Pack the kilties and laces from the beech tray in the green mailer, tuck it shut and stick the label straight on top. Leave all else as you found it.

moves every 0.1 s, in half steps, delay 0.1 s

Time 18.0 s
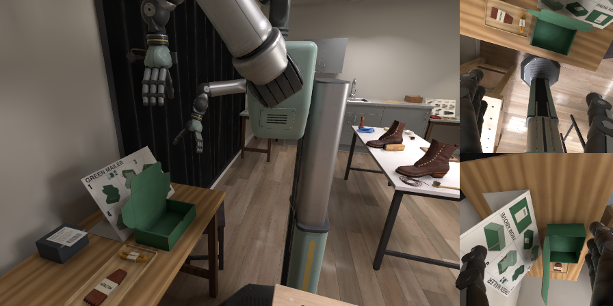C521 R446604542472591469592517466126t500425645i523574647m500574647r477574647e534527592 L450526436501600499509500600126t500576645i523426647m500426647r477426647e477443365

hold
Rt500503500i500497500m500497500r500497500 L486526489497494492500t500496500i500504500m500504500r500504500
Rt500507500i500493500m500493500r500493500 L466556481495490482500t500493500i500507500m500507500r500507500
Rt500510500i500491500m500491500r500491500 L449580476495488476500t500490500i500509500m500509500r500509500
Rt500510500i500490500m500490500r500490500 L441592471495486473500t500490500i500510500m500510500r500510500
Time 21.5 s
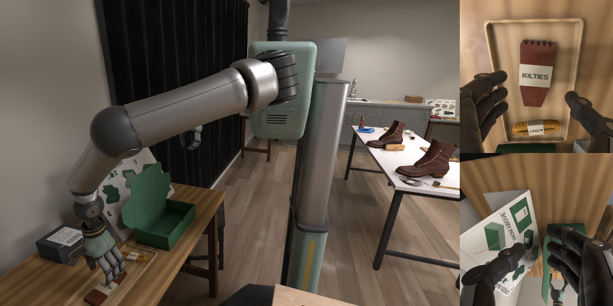C521 R446604542471591469592517466026t500477645i523521647m500521647r477521646e534526592 L407654386500600500407500537074t500547645i523455647m500455647r477455647e454531354

L503556494501502501500
L503556497501502501500
L503544497
L501532499
L501516499
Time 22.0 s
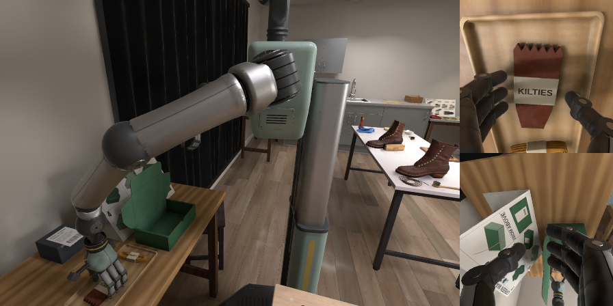C521 R446604542471591469592517466026t500477645i523521647m500521647r477521646e534526592 L407667385500600500408500539074t500547645i523455647m500455647r477455647e454540360

L503506500
hold
hold
hold
L504504499t500498500i500503500m500503500r500503500
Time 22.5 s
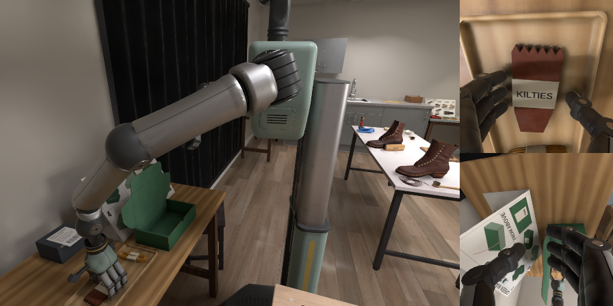C521 R446604542471591469592517466026t500477645i523521647m500521647r477521646e534526592 L407668385501600500408501539074t500547645i523455647m500455647r477455647e454542362

L504502499t500494500i500507500m500507500r500507500
L501500499t500491500i500510500m500510500r500510500
L500500500t500489500i500512500m500512500r500512500
Lt500497500i500502500m500502500r500502500
Lt500493499i500504500m500504500r500504500
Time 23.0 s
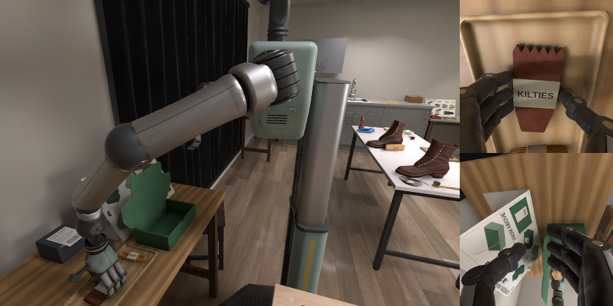C521 R446604542471591469592517466026t500477645i523521647m500521647r477521646e534526592 L407668385501600500408501539057t500538645i523464647m500464647r477464647e454541362

Lt500486497i500508499m500508499r500508499
Lt500481496i500511499m500511499r500511499
Li500511498
L501498499t500483496i500512498m500511498r500511498
L501482499
L503462500501498501500
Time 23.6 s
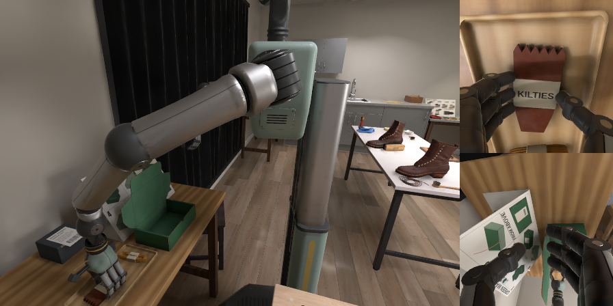C521 R446604542471591469592517466026t500477645i523521647m500521647r477521646e534526592 L407668385500600500408500539050t500534645i523465646m500466646r477466646e454541361

L509442508501490499500
L517430522500476497500
L533432549501456499500
L547440570500440497500
L554452582500432497500
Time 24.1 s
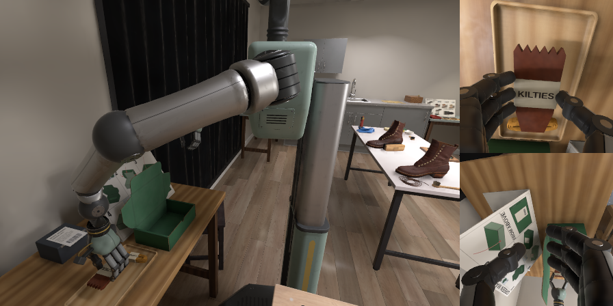C521 R446604542471591469592517466026t500477645i523521647m500521647r477521646e535526592 L411653391501600501402500521050t500534645i523466646m500466646r477467646e455533353

L554462588499430499500
L557474591499430499500
L554480594500432500500
L551486594500436500500
L548492597500438500500e486526564
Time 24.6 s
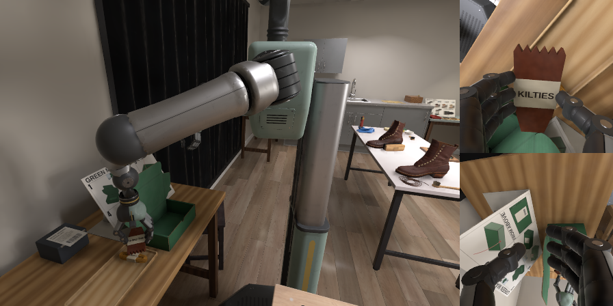C521 R446604542471591469592517466026t500477645i523521647m500521647r477521646e534526592 L425644415501600501409501459050t500534645i523466646m500466646r477467646e454536357

L541498598499442499500e486526575
L537502603500446500500e489530584
L533508601500450500500e493532588
L526512603500454500500
L520516603501458501500
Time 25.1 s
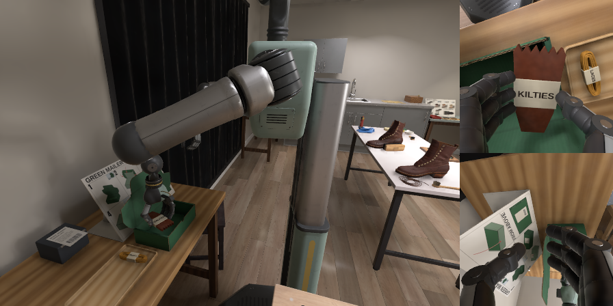C521 R446604542471591469592517466026t500477645i523521647m500521647r477521646e534526592 L436644443501600500443500418050t500534645i523466646m500466646r477467646e452544376

L516516599501464501500
L509516580501474501500
L503514564501480501500
L501508534
hold
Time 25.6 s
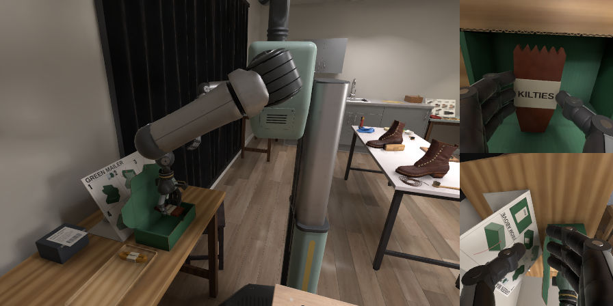C521 R446604543471591469592517466026t500477645i523521647m500521647r477521646e534526592 L439649467500600500470500405050t500534645i523466646m500466646r477467646e454550399

hold
hold
hold
hold
L503496497
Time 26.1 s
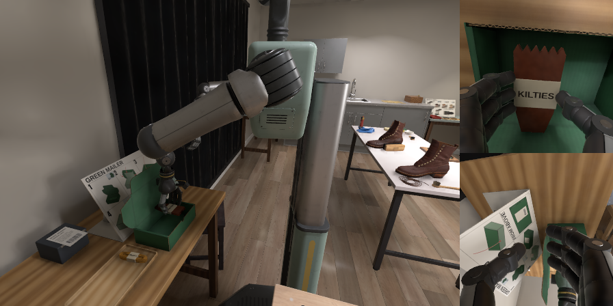C521 R446604542471591469592517466026t500477645i523521647m500521647r477521646e534526592 L439649468500600501471501404050t500534645i523466646m500466646r477467646e454551401

hold
L501496496500498500500
hold
hold
hold
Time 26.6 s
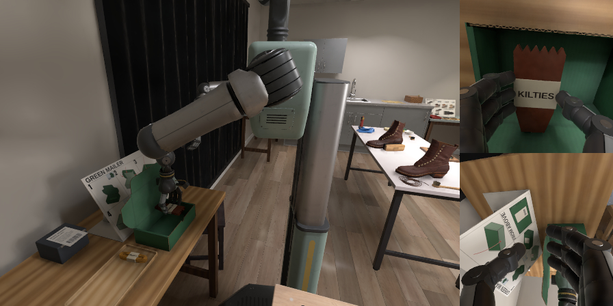C521 R446604542471591469592517466026t500477645i523521647m500521647r477521646e534526592 L439649468500600501472501404050t500534645i523466646m500466646r477467646e454551400

L504520499499500501500
L504540499
L504550499
L503554500
L501556499
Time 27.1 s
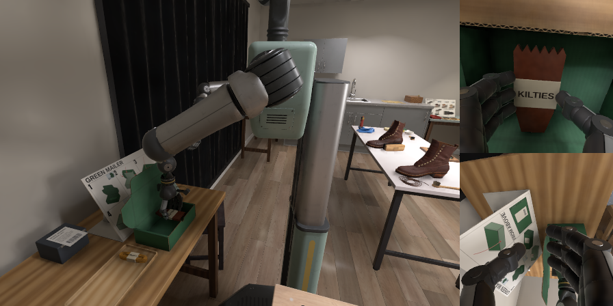C521 R446604542471591469592517466026t500477645i523521647m500521647r477521646e534526592 L439658468500600500472500404050t500534645i523466646m500466646r477467646e456554403

L500554497
L501538496
L503522497
hold
L503504497
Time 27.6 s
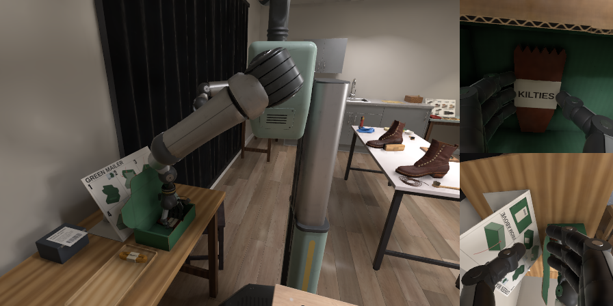C521 R446604542471591469592517466026t500477645i523521647m500521647r477521646e534526592 L439668468500600500472500404050t500534645i523466646m500467646r477467646e460558407

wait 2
Lt500491499i500505500m500505500r500504500
Lt500499500i500500501m500500501r500500501
Lt500501500i500499500m500499500r500499500
Li500499500
Lt500500499i500498500m500498500r500498500
Lt500501500m500498500r500498500
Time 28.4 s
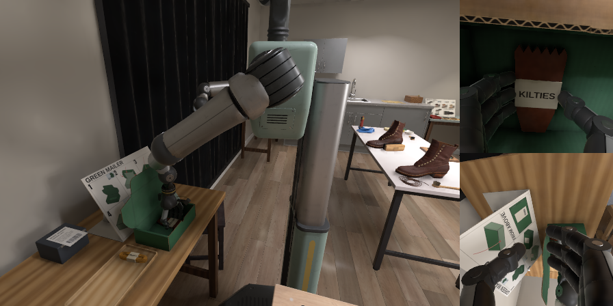C521 R446604542471591469592517466026t500477645i523521647m500521647r477521646e534526592 L439668468500600500471500404053t500537645i523466646m500466646r477466646e460558407

Lt500505500i500493500m500494500r500494500
Lt500507500i500490500m500491500r500491500
Li500489501m500490501r500490501
Lt500506500i500491501m500491501r500491501
Lt500503500i500492501m500492501r500492501
Lt500500501i500493501m500493501
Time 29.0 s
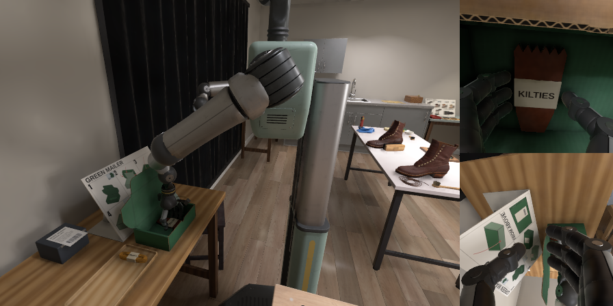C521 R446604542471591469592517466026t500477645i523521647m500521647r477521646e534526592 L439668468500600500472500404066t500543645i523459646m500460646r477460646e460558407

L504494501t500499500
L504474501
L503450500t500499500i500501500m500501500r500502500
L503436497i500505500m500505500r500504500e477470486
L500430483499498501500i500506500r500505500
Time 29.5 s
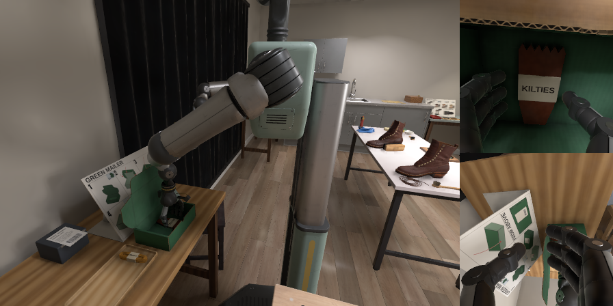C521 R446604543471591469592517466026t500477645i523521647m500521647r477521646e534526592 L439663469500600500471500404072t500543645i523453647m500454647r477454647e459557405

L492424459500496503500
L483430431501494504500
L474442409501494501500e479462410
L470460396500494500500e481454410
L465474392e491460414
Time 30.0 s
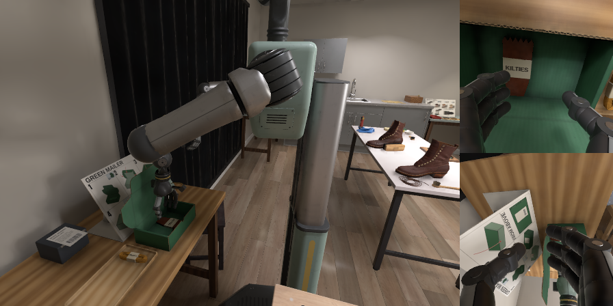C521 R446604542471591469592517466026t500477645i523521647m500521647r477521646e534526592 L435645455497600501475500403067t500543645i523459647m500458647r477459647e452548387

L461488390499496499500e503472416
L457496392499494499500
L451510395499494499500
L450524405499496499500
L458536429500496497500
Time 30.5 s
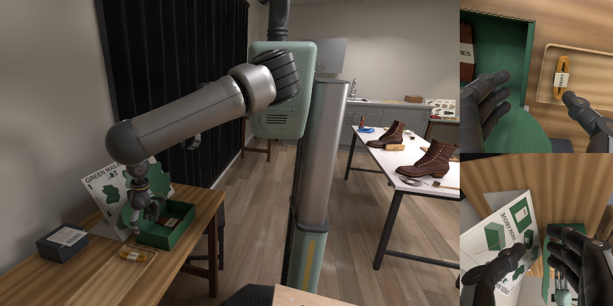C521 R446604542471591469592517466026t500477645i523521647m500521647r477521646e534526592 L423642426497600500480499402067t500543645i523459647m500458647r477459647e453540365

L471542455500496497500
L484534479
L496516493500498500500
hold
hold
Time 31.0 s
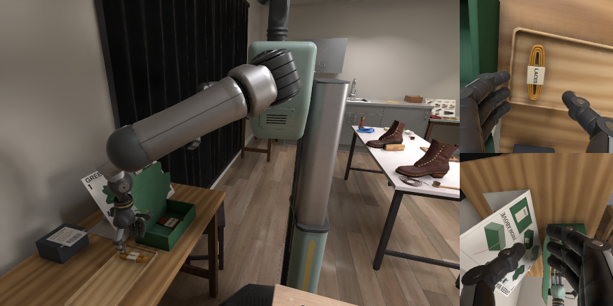C521 R446604542471591469592517466026t500477645i523521647m500521647r477521646e534526592 L416651416500600499482499402067t500543645i523459647m500458647r477459647e454543363

hold
Lt500497500i500503500m500503500r500503500
L501500499t500493500i500507500m500507500r500507500
Lt500490500i500510500m500510500r500510500
Lt500499500i500501500m500500499r500501500
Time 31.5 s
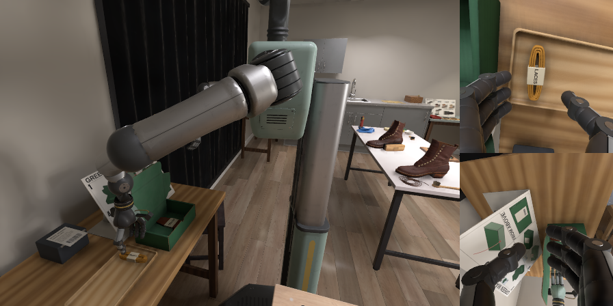C521 R446604542471591469592517466026t500477645i523521647m500521647r477521646e534526592 L416651416500600499483499402062t500541645i523461647m500461647r477461647e454543363

Lt500494499i500503499m500503499r500503499
Lt500499500i500502500m500502500r500502500
Lt500495500i500505500m500505500r500505500
Lt500496500i500504500m500505500
Lt500494499m500503499
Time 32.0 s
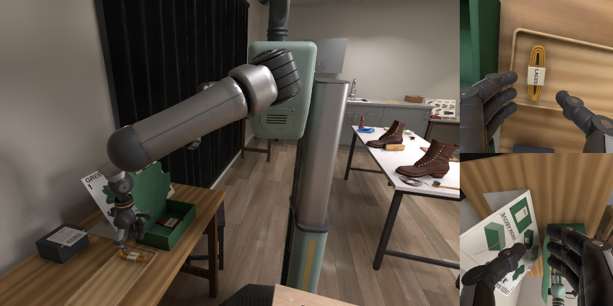C521 R446604542471591469592517466026t500477645i523521647m500521647r477521646e534526592 L416651416500600499483499402048t500534645i523468647m500468647r477469647e454543363

Lt500499500m500501500
L503500497t500497500i500502500m500502500r500502500
L503506497t500500501i500501500m500501501r500501500
L507522496501502499500m500501500
L513544496t500501500
L513556496501502501500
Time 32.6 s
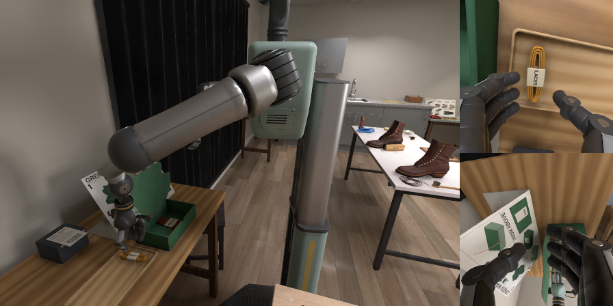C521 R446604542471591469592517466026t500477645i523521647m500521647r477521646e534526592 L417654415500600500482500402042t500531645i523471647m500471647r477471647e455544364

L510554496
L504544496
L503534497
L501520499
hold
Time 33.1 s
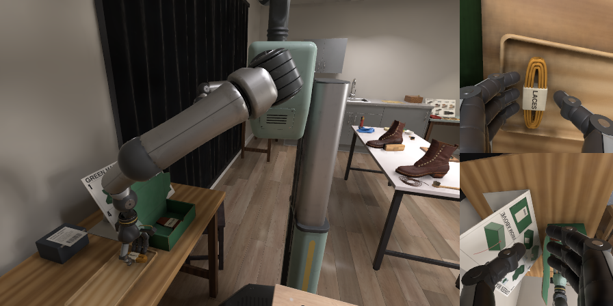C521 R446604542471591469592517466026t500477645i523521647m500521647r477521646e534526592 L418667415500600500481500402043t500531645i523471647m500471646r477471647e457551368

Li500499500r500499500
hold
hold
Lt500497500i500503500m500503500r500503500
Lt500494500i500507500m500507500r500507500
Lt500490500i500510500m500510500r500510500
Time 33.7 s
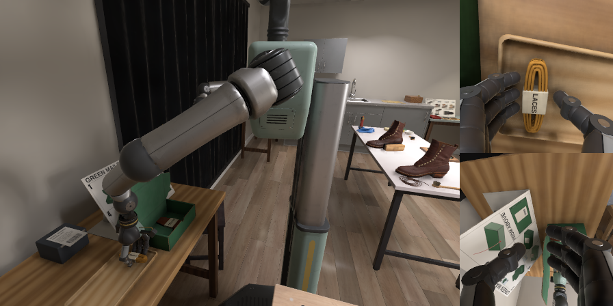C521 R446604542471591469592517466026t500477645i523521647m500521647r477521646e534526592 L418668415500600500481500402041t500530645i523472646m500472646r477472646e457551368

Lt500497500i500501500m500501500r500501500
Lt500490498i500504499m500504499r500504499
Lt500485495i500506498m500507498r500507498
L503490500t500484494i500508498m500509497r500509497
L504470499t500485495i500509498m500510498r500510498
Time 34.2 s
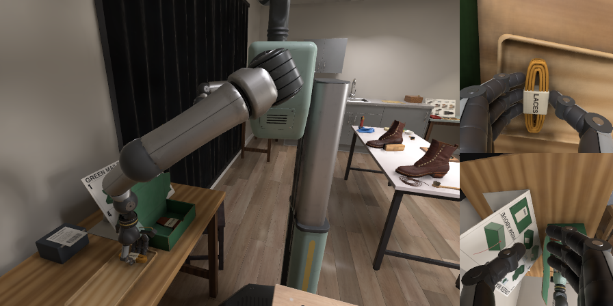C521 R446604542471591469592517466026t500477645i523521647m500521647r477521646e534526592 L419668415500600500481500402027t500523644i523478646m500477646r477478646e457551368

L506448500500502500500e490470482
L516432507e490464476
L529424522501504501500e492466473
L547426540501504501500
L556442560501504501500
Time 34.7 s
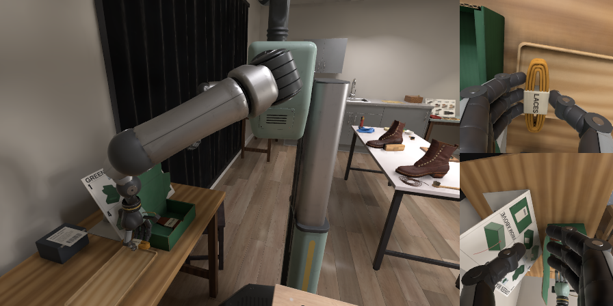C521 R446604542471591469592517466026t500477645i523521647m500521647r477521646e534526592 L423652418499600501479501402027t500523644i523479646m500478646r477479647e456544362

L552462581500506500500
L541486595499508499500
L523504600500508497500
L513514590500506497500
L507512571499504499500
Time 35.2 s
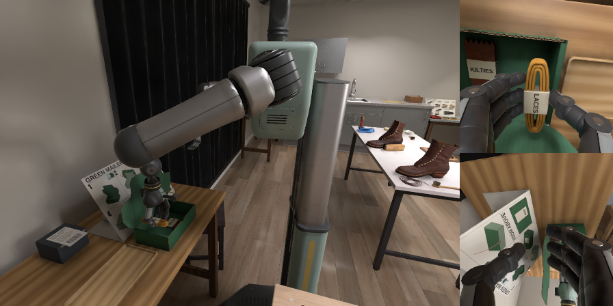C521 R446604543471591469592517466026t500477645i523521647m500521647r477521646e534526592 L433646442500600501473501404027t500523644i523479646m500478646r477479647e452545374

L507508545
L505502518
hold
hold
hold
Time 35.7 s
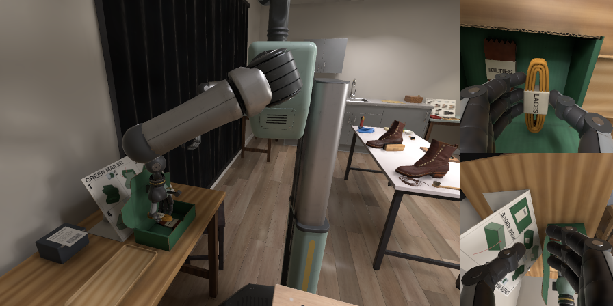C521 R446604542471591469592517466026t500477645i523521647m500521647r477521646e534526592 L434648450500600500472500404027t500523644i523479646m500478646r477479647e452547385

L506518500500502500500
L513540501500506500500e506512517
L511554500
L504554499
L503558497
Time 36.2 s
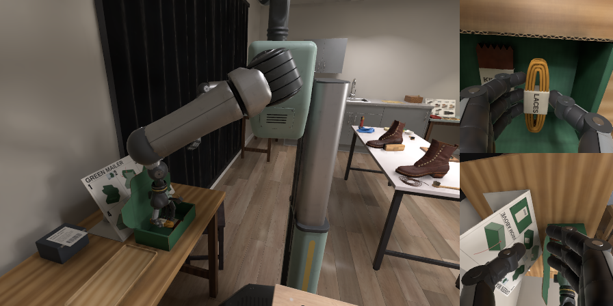C521 R446604542471591469592517466026t500477645i523521647m500521647r477521646e534526592 L436657451500600500470500405027t500523644i523479646m500478646r477479647e453550387

L503554497
L501540496
L501524499
hold
L503502497
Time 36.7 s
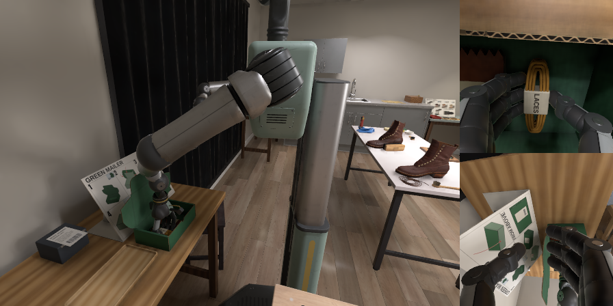C521 R446604542471591469592517466026t500477645i523521647m500521647r477521646e534526592 L436668451500600500470500405027t500523644i523479646m500479646r477479646e457556391

hold
hold
R497504475501500496500 Lt500492498i500504499m500504499r500504499
R492512448503500491500 Lt500500501i500501500m500501500r500501500
R486520425505500486500e424574466 Lt500501500i500499500m500499500r500499500
R481524413507500484500e403558459
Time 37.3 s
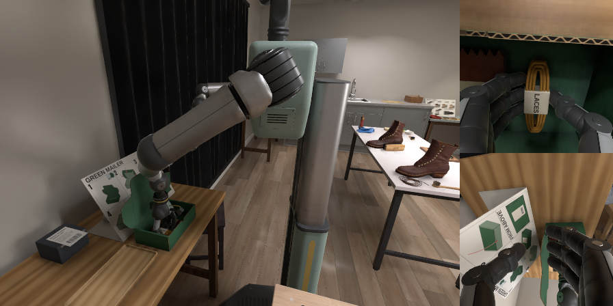C521 R445605537474592470593515466026t500477645i523521647m500521647r477521646e530532590 L436668451500600500470500405028t500524645i523479646m500478646r477479646e457556391

R474522406507500487500e397534459 Lt500501500i500499500m500499500r500499500
R473524410504502493500e409516462 Lt500501500i500498500m500498500r500498500
R474528417499502504500e443514470 L503490494t500506500i500494500m500494500r500494500
R475532426495500514500e477524478 L501472496t500508500i500493500m500493500r500492500
R481530442493500519500 L503452500t500506500i500495500r500494500
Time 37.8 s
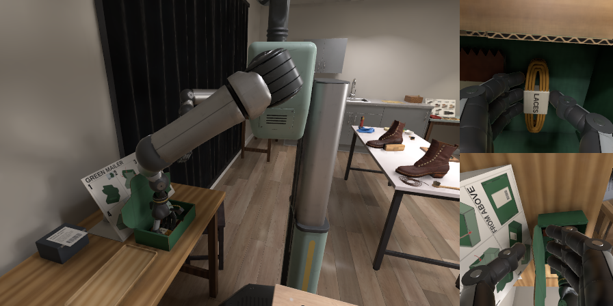C521 R438613514481594473593509466026t500477645i523521647m500521647r477521646e508542581 L436668451500600500470500405033t500526645i523476646m500475646r477476646e456556391

R488524458495502517500 L503438497500506500500t500502500m500498500r500498500
R495514476 L500424483504530501500
R500504489499500504500 L495412470509556503500
L489408445513568504500
L484408427516572507500e494424383
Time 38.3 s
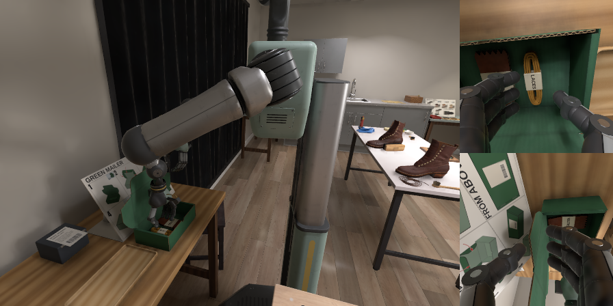C521 R434618505471591470592518465026t500477645i523521647m500521647r477521646e508547578 L435650448499600504450502414042t500531645i523471646m500471646r477471646e452546380

L477412414520570511500e510424371
L470418416520566514500
L456420419520568519500
R503498500 L445426427520570522500
L433438449520570525500
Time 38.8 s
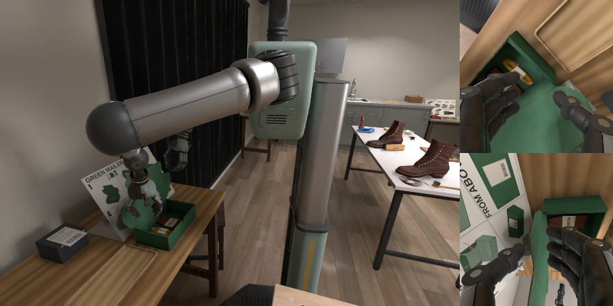C521 R434618504471591470592518465026t500477645i523521647m500521647r477521646e508547578 L427627427495597522407504462042t500531645i523471646m500471646r477471646e456527348

L425452475520568528500
L439478505515558525500
L459498525507544521500
L483504523503524511500
L499500510501508504500
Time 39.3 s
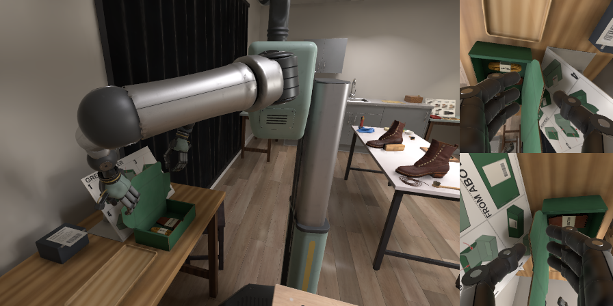C521 R434618504471591470592518465026t500477645i523521647m500521647r477521646e508547578 L410617423492591541403484517042t500531645i523471646m500471646r477471646e459521340

hold
hold
hold
L501500499
R500500500
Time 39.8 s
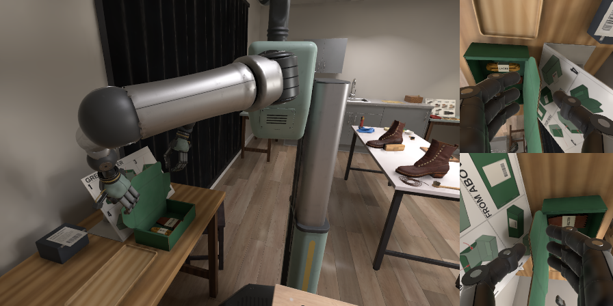C521 R434618504471591470592518465026t500477645i523521647m500521647r477521646e508547579 L410617425492591541404482520042t500531645i523471646m500471646r477471646e459522341

R500500500 L501500501
R501500499 L503500500
hold
hold
hold
R494512497500498500500 L499512507t500497500i500503500m500503500r500503500
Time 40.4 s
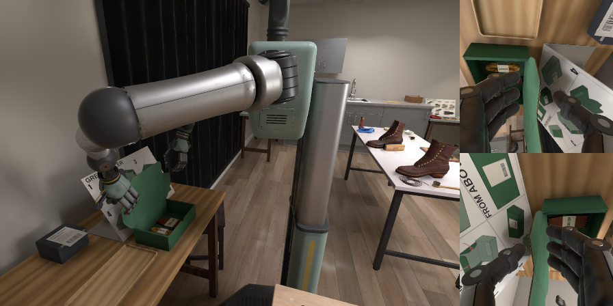C521 R434619504471591470592518465026t500477645i523521647m500521647r477521646e508547578 L409618425492591541404482520042t500531645i523471646m500471646r477471646e459522341

R489524495 L496526516t500496500i500504500m500504500r500505500
R489528492 L495530517500502500500t500496500i500504500m500504500
R491528492 L496528516t500496500i500504500m500504500r500505500e486512526
R493526490 L499528513t500496500i500504500m500504500r500504500e489512523
R494524492 L500526511t500499500i500501500m500501500r500499500e492514520
